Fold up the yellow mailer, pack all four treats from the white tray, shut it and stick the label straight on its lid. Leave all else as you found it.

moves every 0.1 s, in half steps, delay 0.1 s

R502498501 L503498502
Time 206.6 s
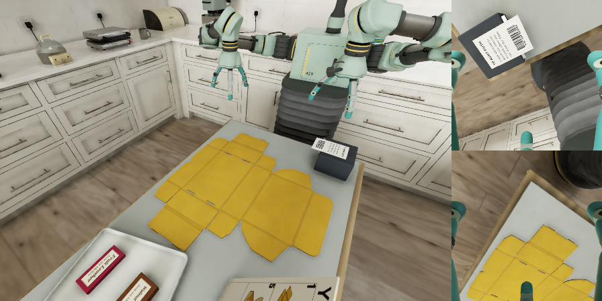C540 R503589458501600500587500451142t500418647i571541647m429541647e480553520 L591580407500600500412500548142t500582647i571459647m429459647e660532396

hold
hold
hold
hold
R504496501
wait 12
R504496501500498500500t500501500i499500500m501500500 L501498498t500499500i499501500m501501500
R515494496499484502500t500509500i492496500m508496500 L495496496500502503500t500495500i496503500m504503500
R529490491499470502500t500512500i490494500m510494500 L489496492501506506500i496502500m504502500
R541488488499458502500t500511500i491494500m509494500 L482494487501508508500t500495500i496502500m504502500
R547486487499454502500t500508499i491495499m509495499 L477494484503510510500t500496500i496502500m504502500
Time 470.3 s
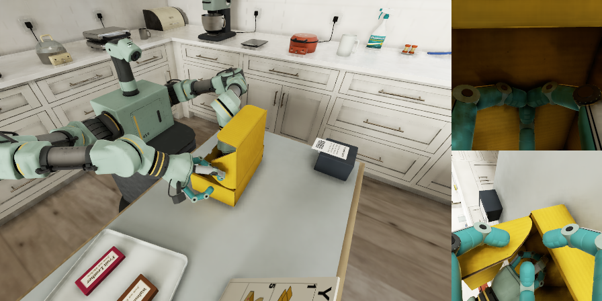C540 R493607345584553515446574539040t500471633i524514632m476514632e374571329 L507636385514598485599487505000t500508630i506496630m493496632e507583463

R515502538482510484500e520458527 Lt500499501
R516500539482508487500e528480513
R533498539477512491500
R556494543469518492500e582514500
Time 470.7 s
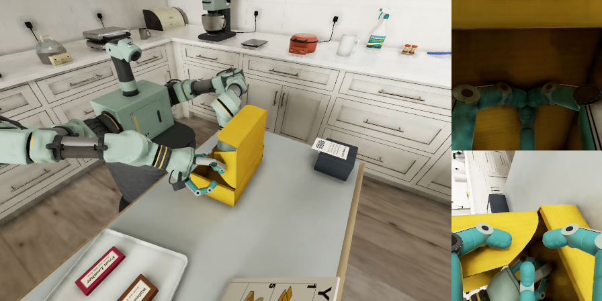C540 R495608351589545505456583534039t500473632i524514632m476514632e375564333 L507636385514598485599487505000t500508630i506496630m493496632e507583463

R577496536465522494500e612512512
R591500524464524499500t500499501e627498530
R587504506472520502500e612490536
R576506491480514503500t500498501e587494531
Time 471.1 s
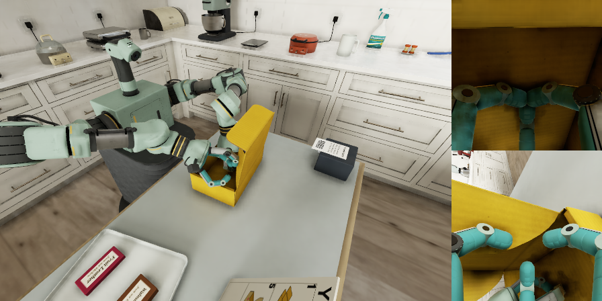C540 R506607355590542486461589522039t500474632i524514632m476514632e390565334 L507636385514598485599487505000t500508630i506496630m493497632e507583463

R558510481e559506518
R548514478t500498501e541514508
R535514483t500497502
R524510488500500500500
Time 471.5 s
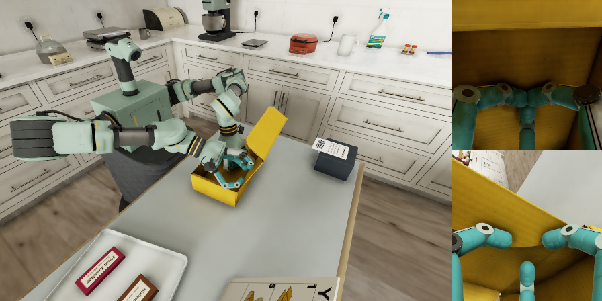C540 R516609353588542480461590518038t500473632i523513631m476514632e401565338 L507636385514598485599487505000t500508630i505496630m493497632e507583463

R495500494506498499500i502501503
R466492500511492498500t500498501i504502504
R432482502518488498500e420508467 Li501496500m502502499
R408472505524484498500e395508464
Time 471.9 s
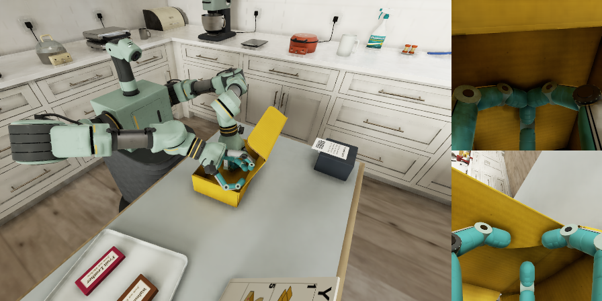C540 R514608352589542483461590520040t500472633i524514633m476514632e400566337 L507636385514598485599487505000t500507630i505496630m493497632e507584463

R394462510526484499500i500500499e381504470
R390458512524486498500e379518469 Lt500500501
R402456513518490498500t500501500e395518478
R422458513 Li501496501
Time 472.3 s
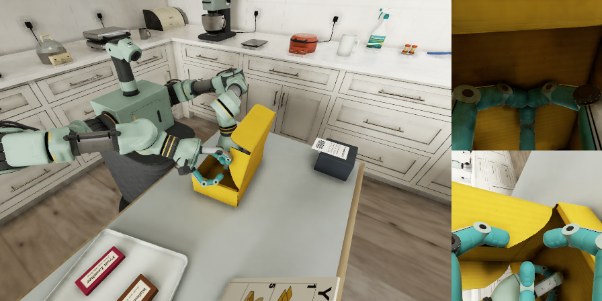C540 R497603354591542497461587529041t500471633i525514632m476514632e381567331 L507636385514598485599487505000t500507630i505496630m493497631e507583463

R450468511
hold
R492494504
R499498502
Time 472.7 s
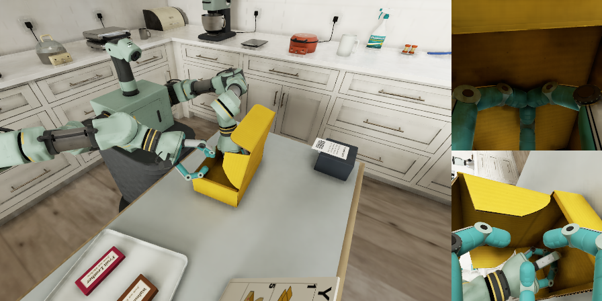C540 R488598356591542500460586531040t500472633i525514632m476514632e370569330 L507636385514598485599487505000t500508630i505496630m493497631e507584463

hold
hold
Lt500500502
hold
R502498501
R502496501
Lt500501502m501502500
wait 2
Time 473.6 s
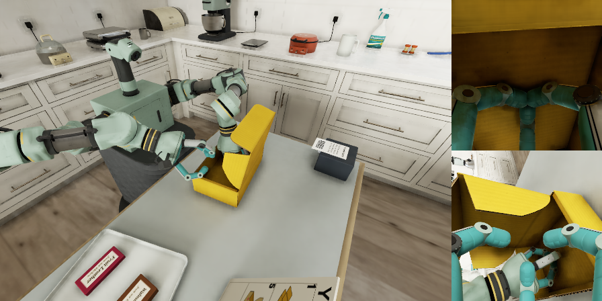C540 R488598355591542500460586531040t500472633i525514632m476514632e370569330 L507636385514598485599487505000t500508630i505496630m493497631e507583463

R493494503 L498494503
R485492504 L496464505
R475486504 L489422509t500501501m501502499
R466482505 L479386515
R461480506499500504500e474510496 L470370528498506499500t500494495i492504493m510506491
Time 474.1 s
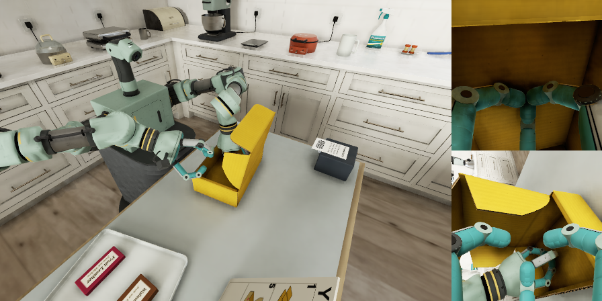C540 R487597355591542500460586531040t500472633i525514632m476514632e368569330 L506632385514598485599487505002t500509632i506493631m492497632e506581463

R462484505500500507500 L470378542500514497500t500501501i503498502m500501501
R468490497501502513500 L480408565501526496500
R472494494501502516500e489500502 L493440584502536494500i504497503
R477498494502502518500e494500501 L501466597502542494500i501499501
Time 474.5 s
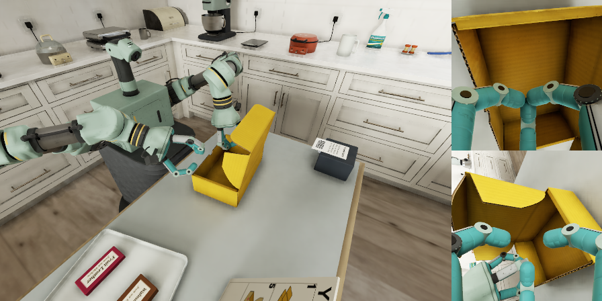C540 R480595355589545499457585531040t500472633i525514632m476514632e363570330 L502612391514598484599485499003t500510632i507492631m492498633e502568469

R480500493502502518500 L506476601503546492500i500501500
R481502492502502518500 L505480600503546492500t500502500i502501500
R481500492502502518500 L505482600503546492500t500497495i494506493m507505492
R481502492502502521500 L505482600503546492500t500489490i486510485m516509483
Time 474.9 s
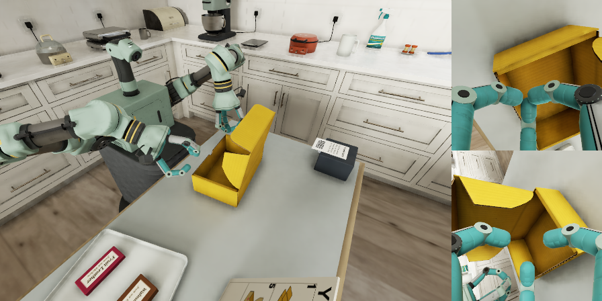C540 R477595354584554499449580533040t500472633i525514632m476514632e361569330 L503607407514597481595481474005t500511632i509492632m492498633e505565485

R483502493502502521500 L507482599503546492500t500485487i481512480m520511477
R484502491500502520500 L507482599505546494500t500490493i488508490m515508486
R481502492502502518500 L507482599505546494500t500494496i492505494m510505491
R481502492502502518500 L506482598505546494500t500498499i498502498m505502496
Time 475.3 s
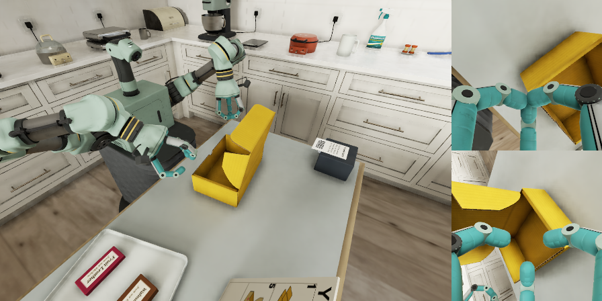C540 R474596352577564499441573534040t500472633i525514632m476514632e362567331 L504604423514597479583477449000t500509629i505495628m494499630e507565502

R481502492502502518500e512496501 L506482598503546492500t500503501i503499501m500499500
R483502490502502518500e516498499 L506482598503546492500t500504502i504498502m498498501
R483502490502502518500e517500497 L506482598503546492500
R483502490503502520500 L506482598503548492500i502500501
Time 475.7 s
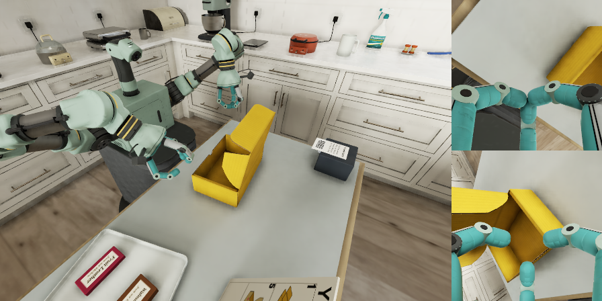C540 R470597350570571499434566536040t500472633i525514632m476514632e362566332 L505601439512597477566475429003t500511630i508494630m493498631e505566519

R481502492503502520500 L505482600503548492500t500493496i493505494m509504493
R481502492500502520500 L506480598503546492500t500486491i484510487m517509485
R481500492500502520500 L506482598503546492500t500484489i481511483m519511481
R483502490500502520500 L506482598503546492500t500490493i487507489m514508487
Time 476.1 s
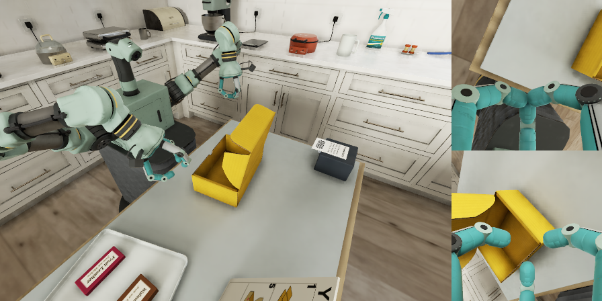C540 R467598348562579499427557538040t500472633i525514632m476514632e364565332 L506599456510596476542474413000t500509629i507496628m495498629e502569534

R483502490502502518500 L506482598503546492500t500494496i492504493m510506492
R483502490502502518500 L507480596503546492500t500499499i497502497m506503496
R483500490502502518500 L505480592503546492500t500503501i503499501m500499500
R484500491503502517500 L503484581503540492500t500504502i504498502m499498502
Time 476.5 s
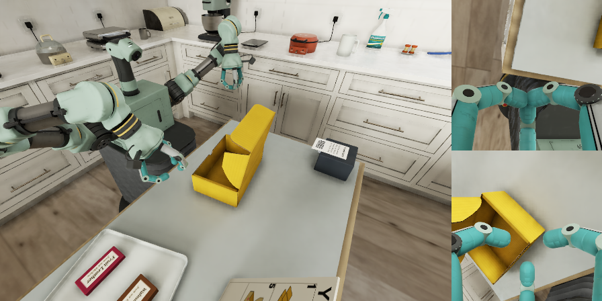C540 R464599347552585499422549539040t500472633i525514632m476514632e366563334 L507596472507596474517473405000t500508630i506496629m495498629e497574548

R486500492502502514500 L503488564502532494500m499498501
R491500496e513500499 L501492540502520497500t500498499i498501499m503501498
R494500498501500506500 Lt500490493i488507490m512507489
Lt500484488i481511482m519511481
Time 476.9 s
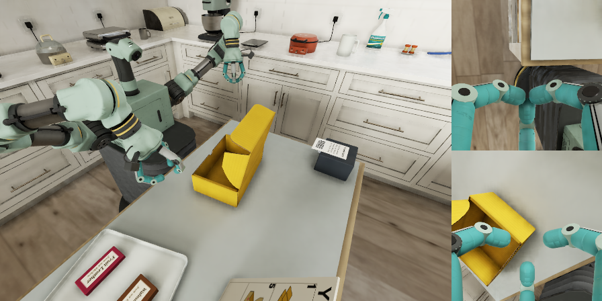C540 R462599345545589500418541540040t500472633i525514632m476514632e367561335 L508594484505596474497474404003t500512631i509495630m494497630e493577555

Lt500488491i484509485m516509484
Lt500492495i489506491m512507490
Lt500496498i494503495m508504495
Lt500501500i499500499m503501499
Lt500503502i503498502m498499502
R497498498 L497496498i503498501
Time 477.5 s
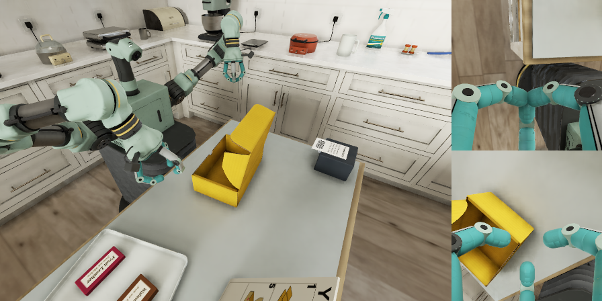C540 R462600345544590500418540540040t500472633i525514632m476514632e368561334 L508594484505597475495475403000t500509630i507497630m496497629e493577556

R494498498
Lt500494496i492504494m508504493
R496498499 Lt500487490i484509486m516509484
Lt500485488i481510482m519511480
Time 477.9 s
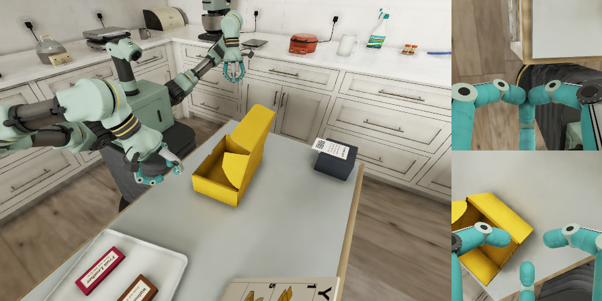C540 R461600345544590500418540540040t500472633i525514632m476514632e368562334 L508594484505597475495475403001t500510631i509496630m495497630e493576555

Lt500490493i487507489m515508487
Lt500494496i491504493m510506492
Lt500497498i495502496m507504495
Lt500503503i500499502m501500501
Lt500520514i519489516m481488516
Lt500548521i546473522m459475523
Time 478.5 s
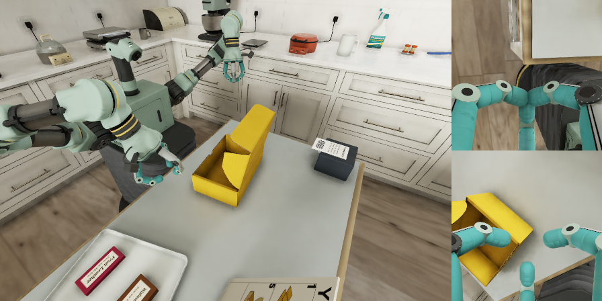C540 R461600345544590500418540540040t500472633i525514632m476514632e368562334 L508594484505597475495475403001t500510632i508497631m495497631e493576555

Lt500564513i553469515m437463513
Lt500550503i546473502m454474503
Lt500528496i526484495m470483494
Lt500512497i513492496
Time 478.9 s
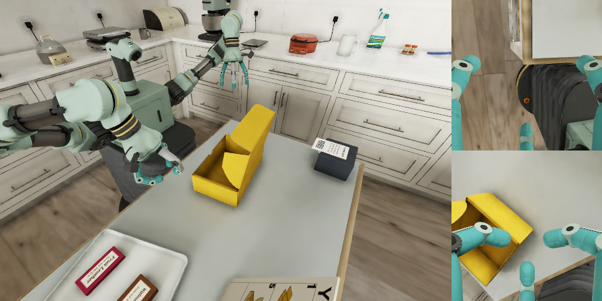C540 R461600345544590500418540540040t500472633i525514632m476514632e368562334 L508594484505597475495475403132t500575649i564464650m437463650e493576555

hold
Li502499499m498499499
Rt500496503i504502504m496502504
Rt500482512i516509513m483509513
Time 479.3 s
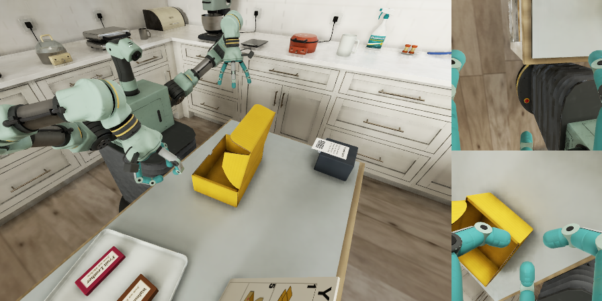C540 R461600345544590500418540540041t500472633i525514632m476515633e368562334 L508594484505597475495475403142t500583647i572459647m429458647e493576555

Rt500465515i533519516m466519516 Lt500499500i499500500m500501500
Rt500456510i539522510m461522510
Rt500467502i527516502m473515502
Rt500480497i516510497m484509497
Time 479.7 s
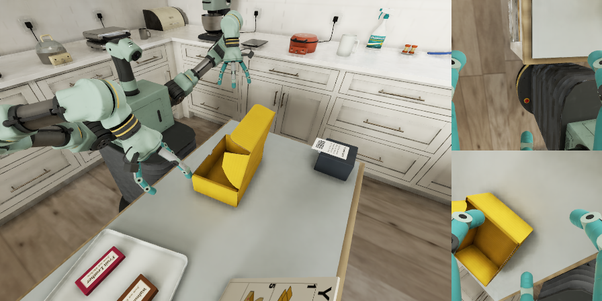C540 R461600345544590500418540540123t500431649i561535649m440535649e368562334 L508594484505597475495475403142t500582647i571459647m429459647e493576555

Rt500492498i507504498
hold
hold
hold
R497492500 L499492502
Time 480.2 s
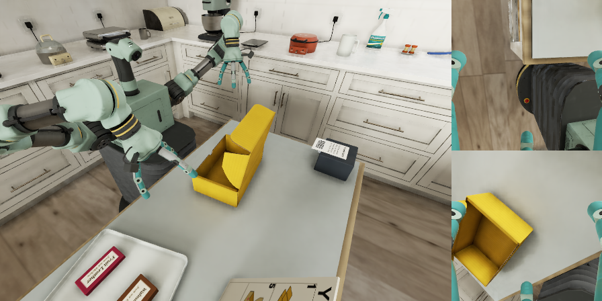C540 R461600345544590500418540540142t500418647i571541647m430541646e368562334 L508594484505597475495475403142t500582647i571459647m429459647e493576555

R497482500e503484500 L499482502e501484498
R499466502e503468500 L497466500e501468498
R499450502e503452500 L497450500e501450498
R499436502e504444501 L497436500e501440496
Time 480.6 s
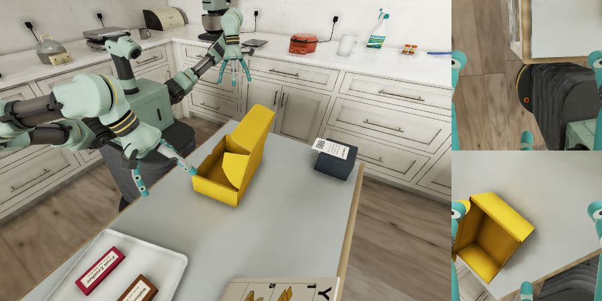C540 R462596345544590500418540540142t500418647i571541647m430541646e368560334 L508590484505597475495475403142t500582647i571459647m429459647e493574555

R497432500e503440502 L497432500e499436494
R497432500e503440502 L497432500e499436494
R497438500e503442502 L497438500e501442496
R498444499e503446500 L499444502e502446497
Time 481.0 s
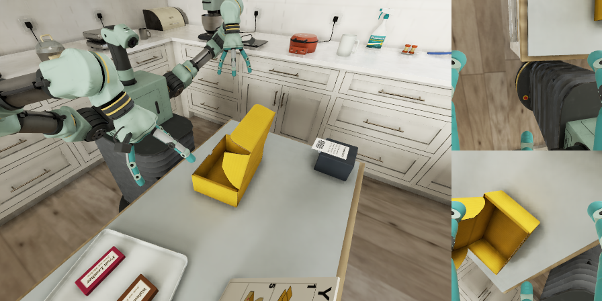C540 R461586345544590500418540540142t500418647i571541647m430541646e368550335 L508579484505597475495475403142t500582647i571459647m429459647e492564555

R498446499e504448498 L500446500e504448498
R498444499e504446498 L500444500e501444498
R497444500e503446500 L497444500e501444498
R497446500e503446500 L497444500e501446498
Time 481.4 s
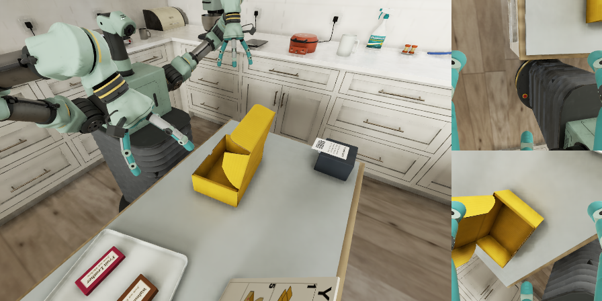C540 R462576345544590500417540540142t500418647i571541647m430541646e368541335 L508570484505597475495475403142t500582647i571459647m429459647e492555555

R499444502e503446500 L497444500e502446497
R499444502e503446500 L497444500e502446497
R499444502e503446500 L497444500e501446498
R497450500e502450497 L497450500e503450500
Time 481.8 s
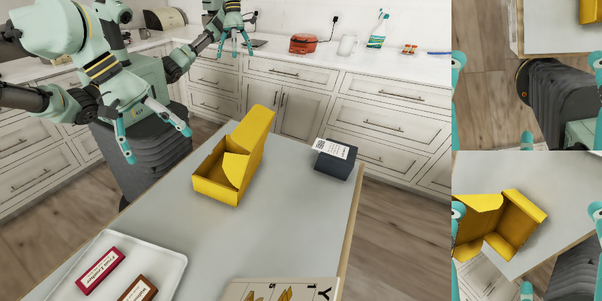C540 R462567345544590500418540540142t500418647i571541647m430541646e368531335 L508561484505597475495475403142t500582647i571459647m429459647e492546555

R497462500e501458496 L497462500e503460502
R497478500e501474496 L497478500
hold
hold
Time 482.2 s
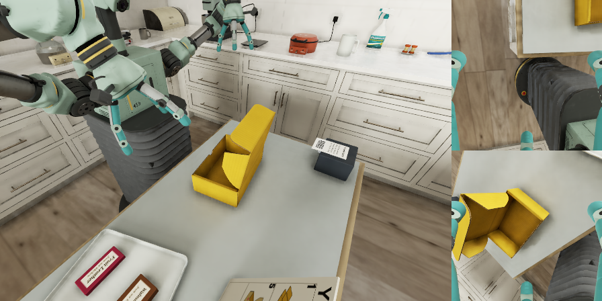C540 R462562345544590500418540540142t500418647i571541647m430541646e368524334 L508556484505597474495475403142t500582647i571459647m429459647e493538555

hold
hold
hold
B502500504
B507500517
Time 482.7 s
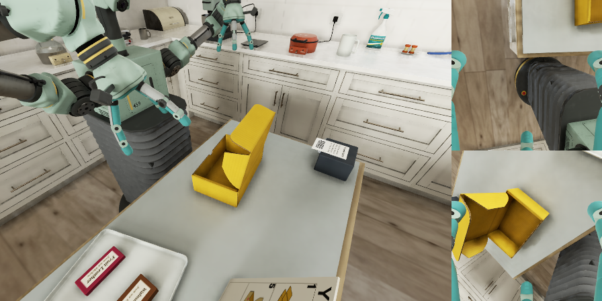C540 R462562345544590500418540540142t500418647i571541647m430541646e368524334 L508556484505597475495475403142t500582647i571459647m429459647e493538555

B513500533
B517499542
L504500501 B515499538
B509500522
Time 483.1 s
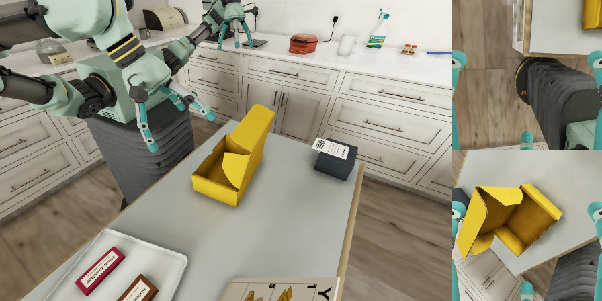C540 R476562349544590504414540532142t500418647i571541647m430541646e381524330 L510556491507597475504475403142t500582647i571459647m429459647e489538560

hold
hold
hold
hold
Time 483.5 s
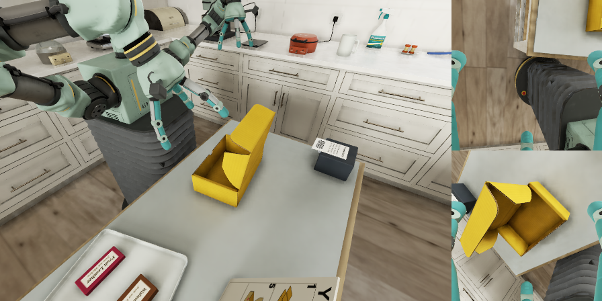C540 R479561351544590505414540530142t500418647i571541647m430541646e387523329 L510555494508596475506475403142t500582647i571459647m429459647e487538563

R505502496500500500500
hold
hold
hold
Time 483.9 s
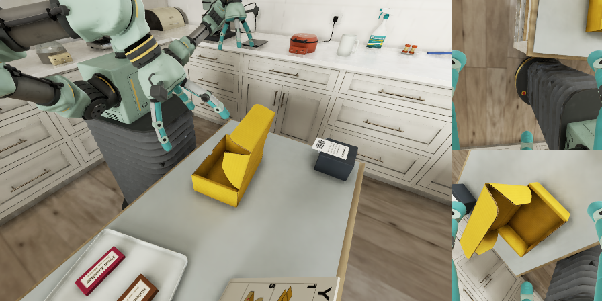C540 R480562350543590505414540530142t500418647i571541647m430541646e388523329 L511556494508597475506475403142t500582647i571459647m429459647e487538563

R485508484500500503500t500503500i498499500m503499500 Lt500497500i498501500m502501500
R475520462501502506500t500511500i490495500m510494500e488526482 L497498500t500489500i491505500m510505500
R462538433500504510500t500512500i490494500m511494500e479544470 Lt500488500i490506500m510506500
R452546413499506512500t500510500i491495500m510494500 Lt500490499i491505499m509505499
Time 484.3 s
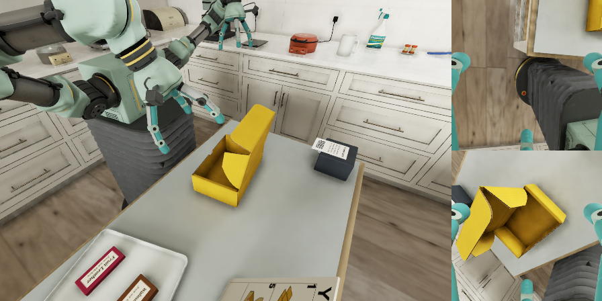C540 R478564347542591505413538531133t500425647i565537647m436537647e386525328 L510556494508597475506475403134t500575647i565463647m435463647e487538563

R441554401498506513500t500507500i491495500m510494500e465558467 Lt500493499i491505499m508505499
R436556397499506514500t500505500i490494500m509494500e463560469 Lt500494500i490505500m509505500
R436558397499506514500t500505500i491495500m504498500e464560471 Lt500495500i489506500m510506500
R437558395499506514500t500506500i497498500m503498500e469560475 Lt500494500i489506500m510506500
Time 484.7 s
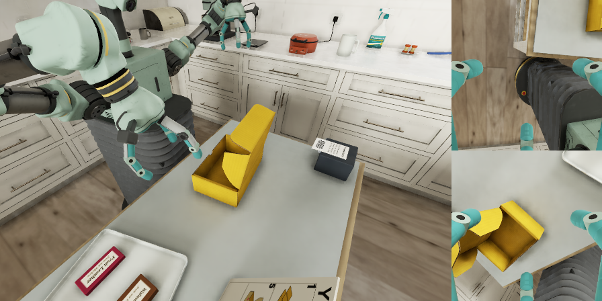C540 R468573330535593504411532534108t500435647i553531647m448530647e380534322 L510556494508597475506475403110t500565647i553469647m446469647e487538563

R437560395499506514500t500503500m501500500 Lt500493500i490506500m510506500
R437560395498506516500t500504501i489494500m513493500e476552482 Lt500492500i490506500m510506500
R437558395498506516500t500500499i499499500m501499500e482548484 Lt500492500i490506500m510506500
R439558397498506516500t500503500i497498500m504498500 Lt500491500i490506500m510506500
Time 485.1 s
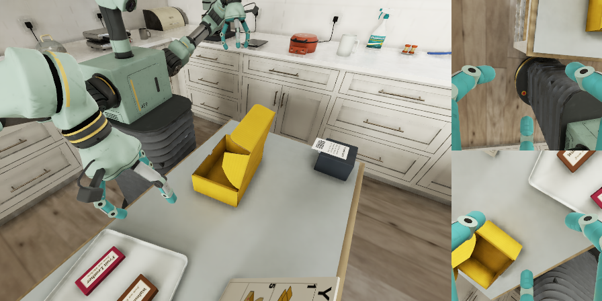C540 R458584312527596503410525537095t500440648i547527647m454527647e374544318 L510556494508597475506475403085t500556647i541476647m458476647e487539563

R439558397499506514500t500502499i504502499m495503499 Lt500491500i490506500m510506500
R439558397499506514500m497502500e493538490 Lt500490500i490506500m511506500
R437558395498506516500 L499498502t500488500i490506500m511506500
R439558397497506515500i501501500 Lt500488500i490506500m511506500
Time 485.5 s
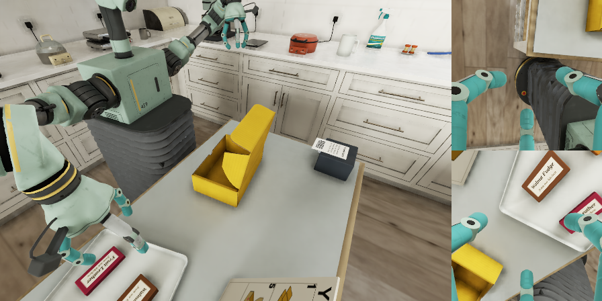C540 R447594295519598502410517540098t500442647i549528646m451528647e371551316 L510556494508597475506475403059t500544647i529483647m470483647e487538563

R439558397497506515500 Lt500488500i489506500m511506500
R439558397498506513500 Lt500488500i489506500m511506500
R437556395498504516500 Lt500488500i490506500m510506500
R439556397498504516500e539524494 Lt500488500i495503500m505503500
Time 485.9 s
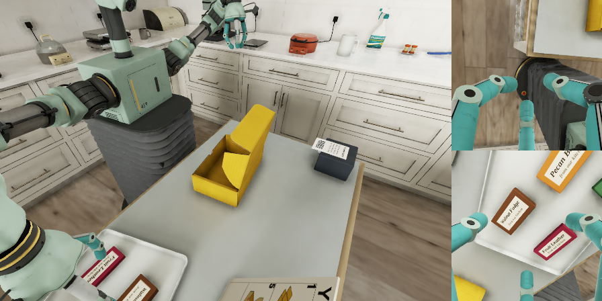C540 R437604277511599501410509543099t500442646i550529646m450529647e372556315 L510556493508597475506475403029t500529647i517490647m483490647e487538563

R443554402497504515500 Lt500488500i496502499m504503499
R447550412498506513500 Lt500496499i495503498m505503498
R457538430 Lt500491495i484509491m516509491
R469526451498504506500 Lt500497500i499500500m501500500
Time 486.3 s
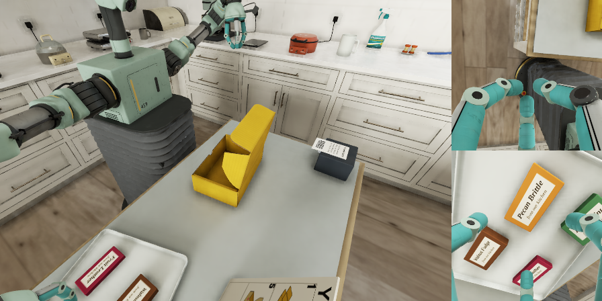C540 R427614260502600501411502545099t500442646i550529646m450529647e379559314 L510556493508597475506475403012t500517646i510494646m489494646e487538563

R483512473498502503500 Lt500491497i493504495m508504495
Lt500487494i485508489m516508489
Lt500502501i502498501m498498501
Lt500504502i501498502m499498502
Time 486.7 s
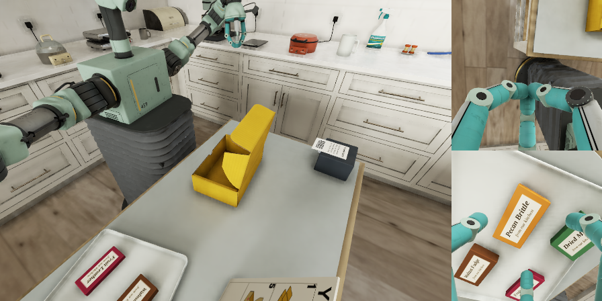C540 R424617255500600500411500546099t500442646i550529646m450529647e385561314 L510556493508597475506475403000t500509643i506498642m495498643e487538563

Lt500503503i505496504m495496503
Lt500500501i499500500m501500500
Lt500500501i503498501m497498501
Li502498501m497498501
R499496504 L499498504
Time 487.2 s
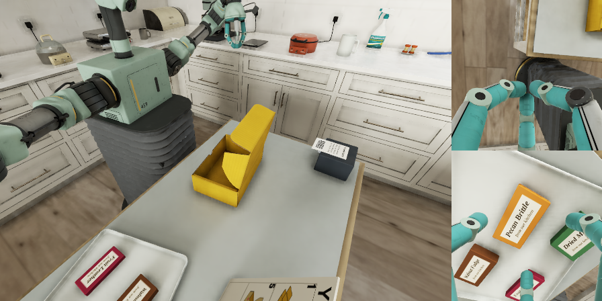C540 R424617255500600500411500546099t500442646i550529646m450529647e385561314 L510556493508597475506475403006t500513646i509495645m491495645e487538563

hold
hold
R499496504
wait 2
R498496503
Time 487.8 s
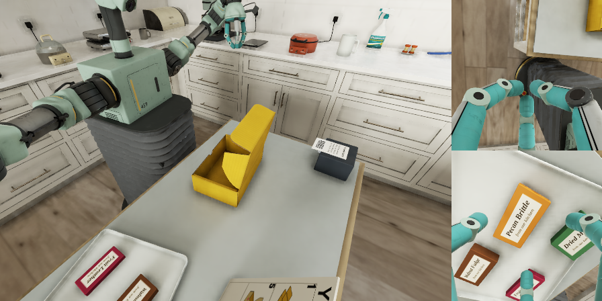C540 R425617255500600500411500546099t500442646i550529646m450529647e384560314 L510556494508597475506475403010t500513646i511493646m489493646e487538563

R498508503
R498528506
R500548507500498500500
R500558507
R499556504
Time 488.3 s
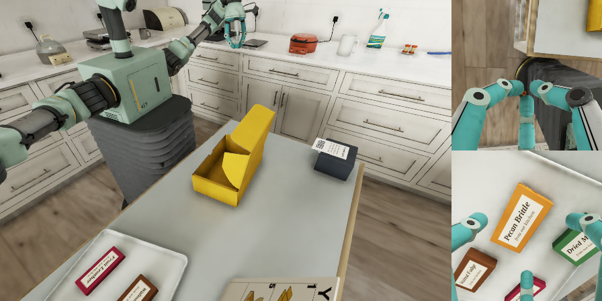C540 R425622256500600500411500546099t500442646i550529646m450529647e383562313 L510556494508597475506475403010t500513646i511493646m489493646e487538563

R498550503
R498536503
R498520503
hold
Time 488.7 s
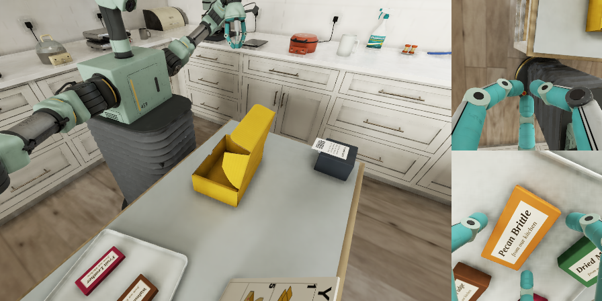C540 R424631256500600500411500545099t500442646i550529646m450529647e382567313 L510556494508597475506475403010t500513646i511493646m489493646e487538563

hold
Rt500509500i492495500m507496500
Rt500513500i489494500m510494500
Ri490494500m510494500
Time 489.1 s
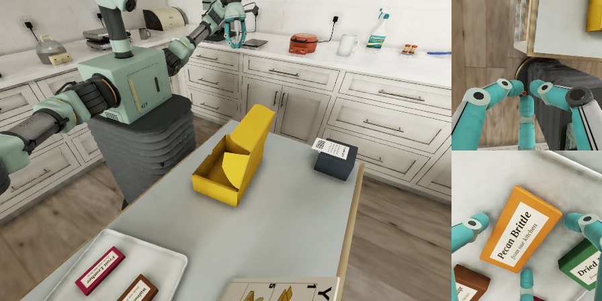C540 R424631256500600500411500545091t500447647i546527647m454527647e382567313 L510556494508597475506475403010t500513646i511493646m489493646e487538563

Rt500504500i496497500m504498500
Rt500504500i496498500m504497500
Rt500503500i496497500m504497500
Rt500508499i489494498m511493498
Rt500514497i484490496m516490496
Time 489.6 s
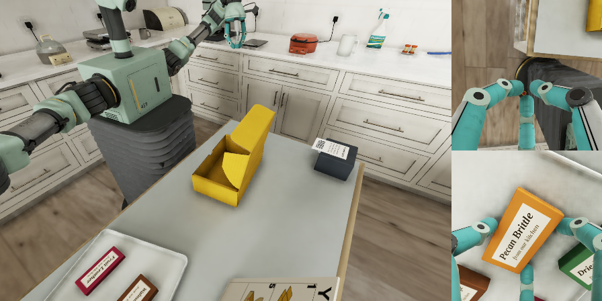C540 R424631256500600500411500545075t500454647i539523647m461523647e382567313 L510556494508597475506475403010t500513646i511493646m489493646e487538563

Rt500515497
Rt500516497i491490497m509491497
Rt500512498i501492500m499493500
Rt500509499i506493501m495494501
